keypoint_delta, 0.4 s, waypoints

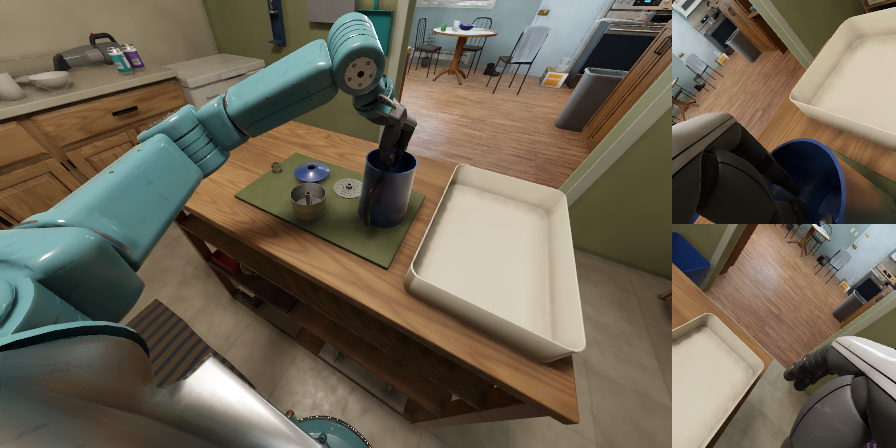R 361 37 146, 0 100 0, 50 0 87, 96, tips 15 -12 123, 21 106 124, 4 106 125. L 117 254 421, 1 100 2, -76 2 -65, 0, tips 15 -36 123, 16 -56 126, 6 -45 63. Camera 1249, 0 72 69, 100 0 0

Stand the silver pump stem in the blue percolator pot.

R500500500 L500501500491499493507499507t500509500i499490499m500499503
